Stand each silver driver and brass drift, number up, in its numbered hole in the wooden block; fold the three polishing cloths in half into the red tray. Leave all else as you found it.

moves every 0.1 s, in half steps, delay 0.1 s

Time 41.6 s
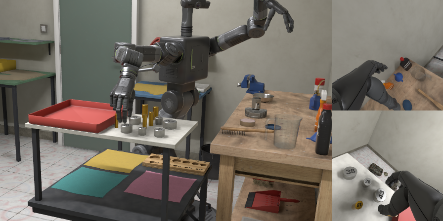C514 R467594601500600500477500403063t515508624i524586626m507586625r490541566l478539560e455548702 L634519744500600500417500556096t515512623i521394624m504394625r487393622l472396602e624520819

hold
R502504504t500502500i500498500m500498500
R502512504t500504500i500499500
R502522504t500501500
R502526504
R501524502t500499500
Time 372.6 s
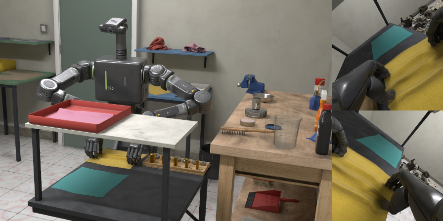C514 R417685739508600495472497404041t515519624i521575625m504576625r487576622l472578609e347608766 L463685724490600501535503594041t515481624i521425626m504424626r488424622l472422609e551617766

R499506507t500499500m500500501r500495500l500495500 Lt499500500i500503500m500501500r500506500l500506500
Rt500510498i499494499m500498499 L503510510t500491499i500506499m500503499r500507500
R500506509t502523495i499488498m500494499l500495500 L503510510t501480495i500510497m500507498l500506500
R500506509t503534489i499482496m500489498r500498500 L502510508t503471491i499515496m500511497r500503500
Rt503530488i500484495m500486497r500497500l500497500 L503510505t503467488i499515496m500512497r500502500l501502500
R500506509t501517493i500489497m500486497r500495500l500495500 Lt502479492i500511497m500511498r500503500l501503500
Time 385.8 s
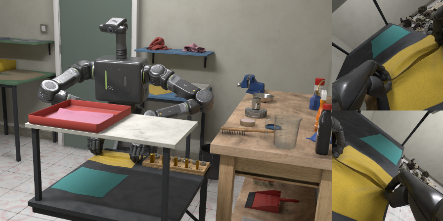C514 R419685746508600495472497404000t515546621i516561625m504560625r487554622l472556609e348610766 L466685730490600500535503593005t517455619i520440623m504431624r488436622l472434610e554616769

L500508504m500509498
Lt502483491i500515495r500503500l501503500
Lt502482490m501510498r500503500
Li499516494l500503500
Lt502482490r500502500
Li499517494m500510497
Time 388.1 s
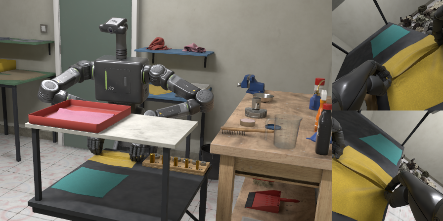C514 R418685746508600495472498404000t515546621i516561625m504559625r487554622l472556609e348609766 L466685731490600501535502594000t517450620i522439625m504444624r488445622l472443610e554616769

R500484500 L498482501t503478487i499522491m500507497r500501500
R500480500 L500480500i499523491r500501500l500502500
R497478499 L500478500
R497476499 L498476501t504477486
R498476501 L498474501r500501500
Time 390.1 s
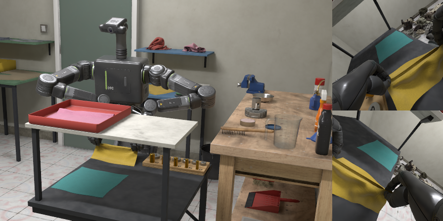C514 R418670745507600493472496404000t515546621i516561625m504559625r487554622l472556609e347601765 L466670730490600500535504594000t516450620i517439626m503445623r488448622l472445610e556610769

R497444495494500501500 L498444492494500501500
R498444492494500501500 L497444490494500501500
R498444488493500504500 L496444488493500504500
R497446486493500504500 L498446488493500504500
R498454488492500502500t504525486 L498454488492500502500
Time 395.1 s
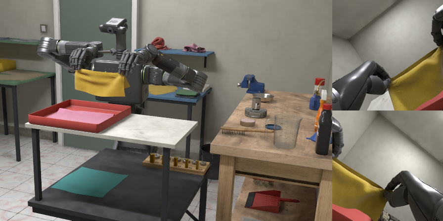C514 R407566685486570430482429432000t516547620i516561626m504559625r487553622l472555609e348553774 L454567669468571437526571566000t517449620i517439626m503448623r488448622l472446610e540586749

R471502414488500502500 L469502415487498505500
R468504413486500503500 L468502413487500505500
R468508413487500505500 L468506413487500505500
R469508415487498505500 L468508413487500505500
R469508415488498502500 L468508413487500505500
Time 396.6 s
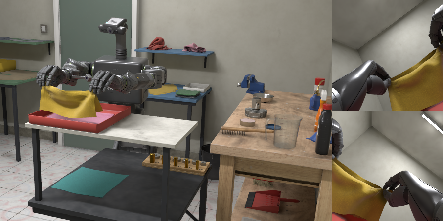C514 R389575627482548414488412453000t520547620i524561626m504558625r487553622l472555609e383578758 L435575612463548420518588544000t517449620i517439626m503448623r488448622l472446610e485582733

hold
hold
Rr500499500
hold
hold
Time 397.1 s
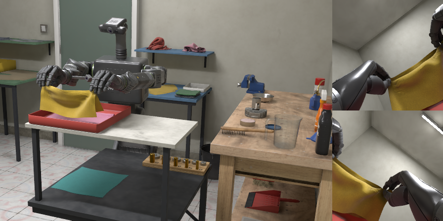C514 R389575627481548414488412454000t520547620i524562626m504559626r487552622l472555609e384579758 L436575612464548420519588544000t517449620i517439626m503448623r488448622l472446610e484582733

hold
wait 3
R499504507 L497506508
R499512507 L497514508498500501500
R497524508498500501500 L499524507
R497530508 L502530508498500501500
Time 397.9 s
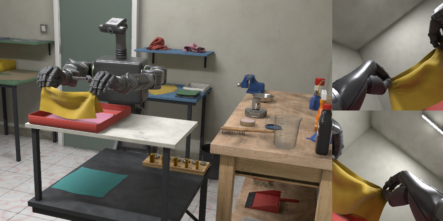C514 R389576627481548414488412454000t520547620i524562626m504559626r487552622l472555609e383579757 L435577612463548420519588544000t517449620i517439626m503448623r488448622l472446610e485584733

R499530512498500501500 L501532515
R502528517 L503530519
R505524522502500499500 L506524524500500500500
R505522527504500498500 L506520529502500499500
R506520529505500497500 L507516530504500500500
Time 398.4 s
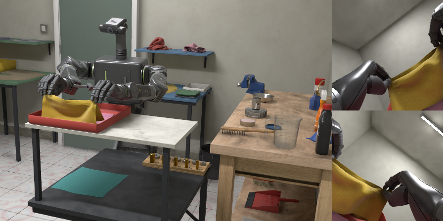C514 R390584630481547414489412454000t520547620i524562626m504559626r487552622l472555609e378575758 L436585614464548420519588544000t517449620i517439626m503448623r488448622l472446610e490598733

R505516531505500497500 L508514532506500499500
R508512532507500496500 L508510532506502499500
R508508532508500498500e477482508 L509508534505502497500
R508506528506500499500e480490506 L506506529505500497500
R504502521504500500500 L505504522
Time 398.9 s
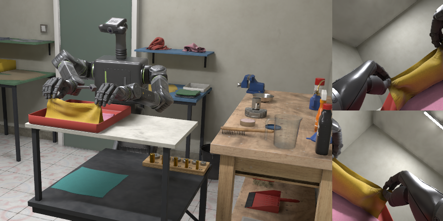C514 R392589637482552416487415450000t520547621i524562626m504559626r487552622l472555609e371568760 L439589621464552422520585548000t517449620i517439626m503448623r488448622l472446610e498610735

R501502511 L499502512502500499500
R498500505502500499500 L498498505
hold
hold
hold
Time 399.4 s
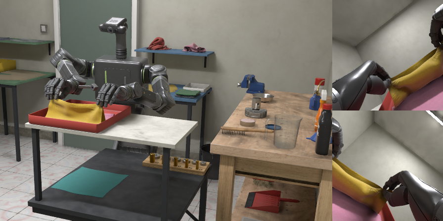C514 R393590639482554418486416448000t520547621i524562626m504559626r487552622l472555609e369567761 L440590624465554423520584550000t517449620i517439626m503448623r488448622l472446610e499612736

hold
hold
R497494504 L498498505
hold
R500496504
R500498504 L497496504
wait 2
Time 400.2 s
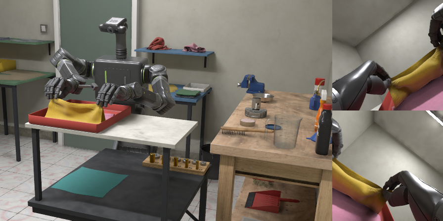C514 R393589640482554418486416448000t520547621i524562626m504559626r487552622l472555609e369566761 L440590624465554423521584550000t517449620i517439626m503448623r488448622l472446610e499612736

hold
R499500507502500499500 L500498509502500499500e510494497
R502502512504500498500 L501502515506500499500e515496499
R504504521507500496500 L506506520508500498500e517502502
R507506526509500495500 L506506524510502497500e517504502
R505510527512500496500 L507508526512500496500e520504503
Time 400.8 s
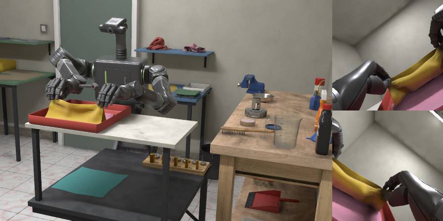C514 R393590641483556419486417446000t520547621i524562626m504559626r487552622l472555609e368565762 L440591626465556425521583552000t517449620i517439626m503448623r488448622l472446610e502612736

R507512526513500495500e485494506 L507510526513500495500e517500502
R506508524515500494500e482498505 L504510525517500493500e517492502
R506510524518500495500e487496505 L506510524517500493500
R503508519516500496500 L504508521515500494500
R503504514512498496500 L503504514512502496500
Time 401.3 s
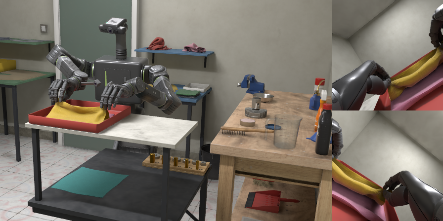C514 R395594647485566426482425437000t520547621i524562626m504558626r487552622l472555609e364562764 L442594632467566432524575562000t517449620i517439626m503448623r488448622l472446610e507612737

R500502509507498496500 L500500509507502496500
R498498505 L498498505
hold
hold
R499496507502502499500 L500494509502500499500
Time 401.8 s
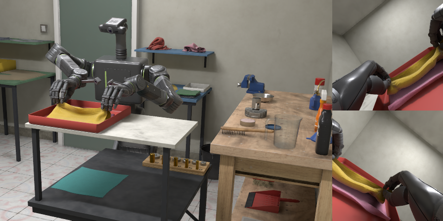C514 R396595649488571431481430431000t520547621i524562626m504558626r487552622l472555609e363561765 L443596634469572438527570567000t517449620i517439626m503448623r488448622l472446610e508611737

R502494512 L503492514
R505490518504500498500 L504488521504500498500
R504490521505500497500 L506490524506500499500
R503492523508500498500 L507490526508500498500
R505496522508500498500 L507494526507500496500
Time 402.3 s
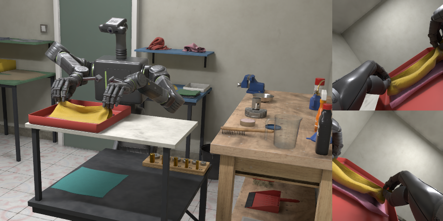C514 R397594653488574434480433429000t520547621i524562626m504558626r487552622l472555609e362559766 L444594638470574440527567569000t517449620i517439626m503448623r488448622l472446610e511610737

R505496522508500498500 L505494527507500496500
R505500522505500497500 L505496527507500496500
R504500521505500497500 L506498524506500499500
R502500517505500497500 L504500521504500500500
R503500514 L502500517504500498500
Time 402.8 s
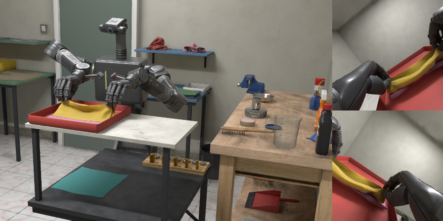C514 R399594658489578438479437425000t520547621i524562626m504558626r487552622l472555609e361556768 L446594644471578444528563573000t517449620i517439626m503448623r488448622l472446610e514610738

R501500511504500498500 L502500512504500498500
R499500507
hold
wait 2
L497496504
hold
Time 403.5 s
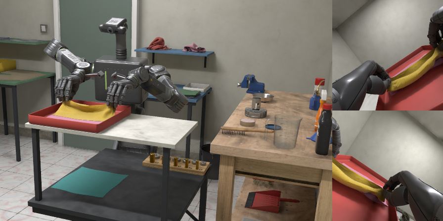C514 R399595659490579440478439424000t520547621i524562626m504558626r487552622l472555609e360555768 L447595646472579446528561574000t517449620i517439626m503448623r488448622l472446610e515610739

R500498504 L498498505t501486492i503521492m501502499r500499500l500499500
R501500506502500499500 L499500507t499503501i503511497m501497501r500495500l500495500
R499500507 L502502508502500499500t498517504i503502499m500492502r500492500l501494500
R499498507504500500500 L502502508504500498500t496517505i500504499m500494502r500494500l500494500
R499500507 L500502509504500498500t496521504i500499499m500491502r500492500l500494500
R501500506504500498500e495508498 L499502512504500498500t498509502i500498500m500497501r500497500
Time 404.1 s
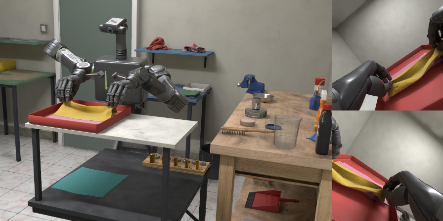C514 R400595660491580441478440423000t520547621i524562626m504558626r487552622l472555609e360555768 L447596647472580447529560575000t517457622i521441626m504443624r488443622l472441610e516610739

R499502507504500498500 L500500513504500498500t499506500i500495500m500495500r500495500l500494500
R499500507504500498500 L501498511504500498500t500501500
L501498506504500498500m500498500
L500498504
R497498504
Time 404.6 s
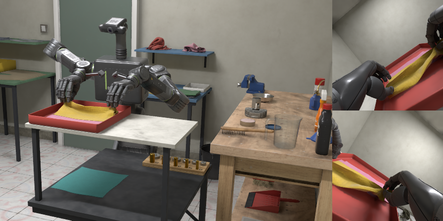C514 R400596661491582444477443421000t520547621i524562626m504558626r487552622l472555609e359555768 L448596649473582450530557577020t515471625i521436625m504436625r488436622l472433610e517610739

hold
hold
hold
L496496500510500497500t500501500i500499500m500499500r500499500l500499500
L492496497520500494500
L487496496527500491500i500499500r500499500
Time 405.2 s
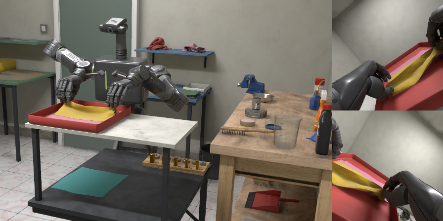C514 R400596661491582444477443421000t520547621i524562626m504558626r487552622l472555609e359555768 L447597649475585454530552580021t515471625i521436625m504435626r488435622l472433610e516609739

L486498494528500490500
L488498495528500490500
L491502496528500490500
L494504497525500492500
L495504498520500494500
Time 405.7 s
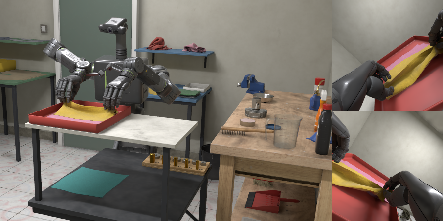C514 R400596661491582444477443421000t520547621i524562626m504558626r487552622l472555609e359555768 L445598648482596477534527590022t515472625i521435625m504435626r488434622l472432610e506598734

hold
L497498504504500498500
hold
hold
hold
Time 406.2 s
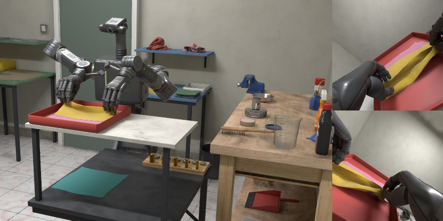C514 R400596661491582444477443421000t520547621i524562626m504558626r487552622l472555609e359555768 L445599647484598484535520592022t515472625i521435626m504435626r488434622l472432610e501594733

hold
hold
L500498500
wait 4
L498498505t501496499i500502499m500501499r500505500l500505500
L498500505t501491498i500504499m500502499r500506500l500507500
L500502504t500495500i500505500m500505500r500504500l501504500
Li500503501
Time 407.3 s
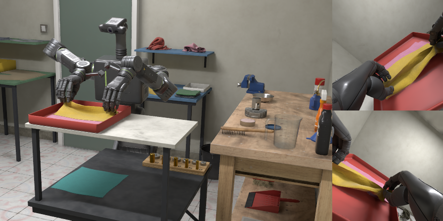C514 R400596661491582444477443421000t520547621i524562626m504558626r487552622l472555609e359555768 L445599647484598484534520592017t515468624i521437625m504436625r488438622l472436610e501594733

L499500503t500501500i500499500m500499500r500502500l500501500
Lt501488496i500506498m500503499r500504500l500504500
L500498504t502477492i499512496m500506498r500505500l500505500
Lt503474489i499514495m500508497
hold
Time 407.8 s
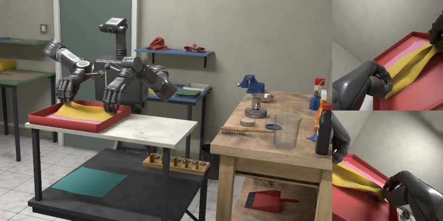C514 R400596661491582444477443421000t520547621i524562626m504558626r487552622l472555609e359555768 L445600647485598484534520592000t516457622i521443624m504441624r488443622l472441610e501595733

Li500512495m501504498r500501500l500501500
Lm501503499
Li500513495r500501500l500501500
Lt502482491m500504499
Lr500501500
Li498514495l500501500
Lr500501500
Lt502481491
Lm500504499
Ll500501500
Rt499517492i496481493m500492496r500502500l500501500 L497494504r500501500
R501498506t496500500i497491497m500497498r500506500l500505501 L499492503i500515495
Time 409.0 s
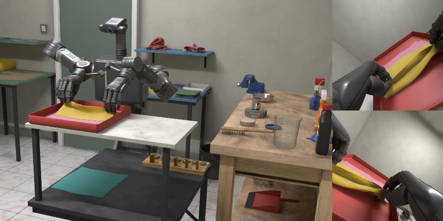C514 R400596661491582444477443421000t520547621i524562626m504558626r487552622l472555609e359555768 L445600648485598484534520592000t515455622i521442625m504445624r488446622l472445610e502595733

R500496509502500499500t495487504i498499499m500503500r500508499l499507500 L499488503
R499496507504500498500t496486504i500498499m500501500r500506500l500506500 L501486502t503480490
R498496505505500497500t496482503i500504500m500506500r500508500l500507500 L500484504497500499500i498515494m500504498r500501500l500501500
R499494503510500497500t499493501i500502500m500502500r500503500l501503500 L500484504496500500500
R498492501515500494500t500494500i500506500m500506500r500506500l500507500 L502484504495500503500
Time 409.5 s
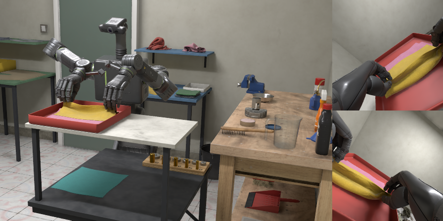C514 R400596662492584447476446419016t514530625i521562625m504562625r487562622l472564609e359555769 L445597648485597483535521591000t516455622i522443625m504446624r488448622l472446610e501593733

R497490499520500494500l500505500 L501484502495500503500
R496488497521500493500 L499488503496500502500m501504498
R495488496521500493500 L499490503496500500500
R495490496520500492500
R495492496519500493500 L500496504
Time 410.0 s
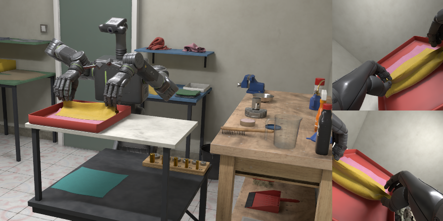C514 R400594662497593463474463411024t515527625i521566625m504566625r487567622l472569609e362555768 L446594647483596479534526590000t516455622i522443625m504446624r488448622l472446610e502593734

R497494499513500495500 L497496504
R499496503510500497500
L497496504
hold
hold
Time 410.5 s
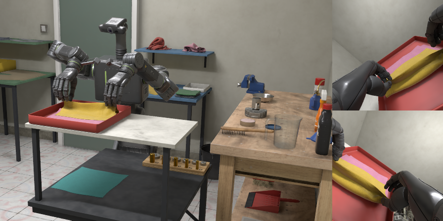C514 R400594661501596472473473407024t515527625i521566625m504567625r487567622l472569609e364557766 L446594647483596479534526590000t516455622i522443625m504446624r488448622l472446610e503593734

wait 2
R504494498503498492500t500502500i500498500m500498500r500498500l500498500 L499498503498500505500
R509492495505496484500t500504500i500497500m500497500r500497500l500497500 L500498504497502508500
R515494490504496482500t501506499i500498500m500499500r500494500l500494500 L502498504499502507500
R519498488503498485500t501512497i500495499m500497499r500495500l500494500 L499496503
R518504491502498490500t500502500i500499500m500499500r500497500l500497500 L499496503
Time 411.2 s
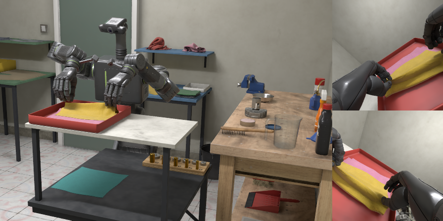C514 R402593660510596475473478406019t515531625i521564625m504564625r487563622l472566609e365559765 L446594648479595478534528590000t516455622i522443625m504446624r488448622l472446610e504595734

R513506495t500506498i500496499m500497499r500497500l500497500
R506508499t499496501i500500501m500499500r500501500l500502500 L499494503
R501508502500500500500t500502500i500498500r500502500
Rt501507498i500496499m500498500 L497496504
R497502504t500497501i499500500m500499501
